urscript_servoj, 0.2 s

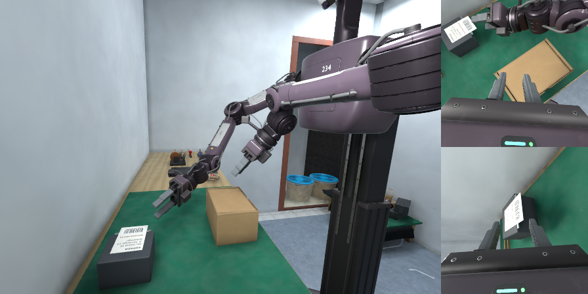R joints 65 23 -121 61 26 -5 -24, 672 -18 121, 71 61 -36, -1 -50 -87, 52. L joints 75 39 -92 129 -60 -45 124, 415 12 250, 50 -33 -80, -63 -77 -8, 30. Torso joints 861. Base. Camera 612 606 442, -22 -96 -18, -98 22 3
servoj([1.1293, 0.3941, -2.1123, 1.0683, 0.4499, -0.0799, -0.4159]) # right
rq_move(134) # right
servoj([1.3078, 0.6878, -1.6122, 2.2519, -1.0514, -0.7868, 2.1667]) # left
rq_move(186) # left
set_torso([0.861])
set_base([0.000, 0.000, 0.0000])

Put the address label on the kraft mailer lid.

servoj([1.1208, 0.3734, -2.1060, 1.0366, 0.4444, -0.0720, -0.4100]) # right
servoj([1.3078, 0.6886, -1.6121, 2.2518, -1.0505, -0.7863, 2.1656]) # left
set_base([0.000, 0.000, 0.0002])
